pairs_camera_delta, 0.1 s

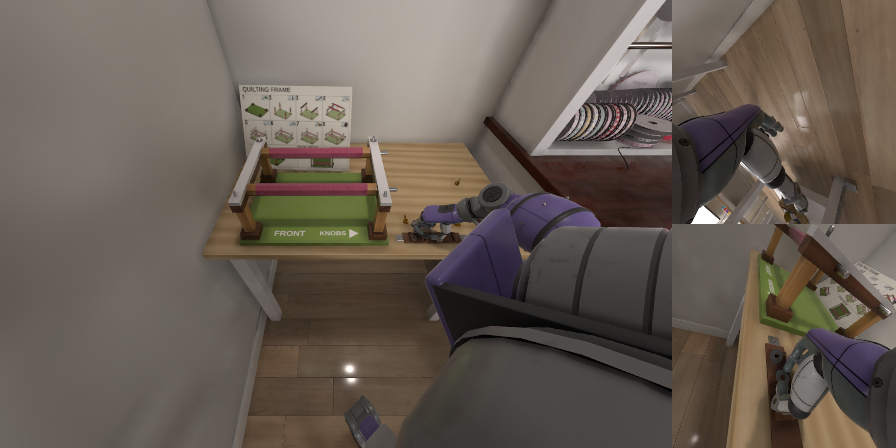R 278 37 699, -5 63 77, -88 -39 26, 9, tips 18 29 107, 18 63 108, 6 44 69, -10 40 61. L -10 885 353, 92 31 25, 33 -94 -4, 96, tips 15 12 123, 21 -106 124, 4 -106 125, -13 -107 122. Base. Head -40 50. Camera 1325, 0 -65 -76

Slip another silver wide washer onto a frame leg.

R: position x=+0 y=-1 z=-1 grip=-9 thumb thumb_x=+0 thumb_y=+2 thumb_z=-1 index index_x=+1 index_y=-5 index_z=-2 middle middle_x=+0 middle_y=+0 middle_z=-2 ring ring_x=+0 ring_y=+0 ring_z=-2 | L: position x=+0 y=+0 z=+0 rotation rx=+0.0 ry=+0.1 rz=+0.1 | base forward=+0 left=+0 turn_left=+0.0
